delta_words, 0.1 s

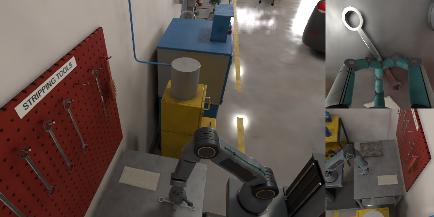R 76 1233 573, 0 100 0, -96 0 -28, 4, tips 0 -7 131, 15 9 131, -6 2 131. Camera 1233, 0 66 75, 100 0 0

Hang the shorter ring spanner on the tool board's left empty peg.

R left 1 up 19 close 4t500510493i485491490m514493488
